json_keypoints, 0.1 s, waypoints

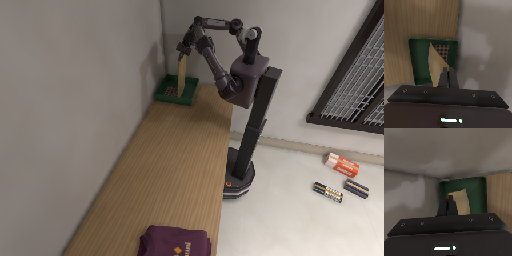R 695 -285 415, 46 -16 -87, -86 -30 -40, 3. L 611 -50 424, 39 9 -91, 86 31 40, 3. Base. Camera -242 1184 1145, 36 -61 -70, -85 -52 2
{"right": {"points": [639.4, -265.6, 519.7, 704.8, -281.5, 419.6, 684.9, -288.5, 410.4]}, "left": {"points": [563.6, -60.0, 533.8, 620.8, -46.1, 428.6, 601.0, -53.1, 419.4]}, "base": [0.0, 0.0, 0.000]}

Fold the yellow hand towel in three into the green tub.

{"right": {"points": [639.4, -265.3, 519.2, 703.6, -282.0, 418.7, 686.3, -288.1, 410.7]}, "left": {"points": [564.3, -59.6, 533.4, 620.3, -46.1, 427.7, 602.7, -52.4, 419.5]}, "base": [0.0, -0.3, 0.000]}
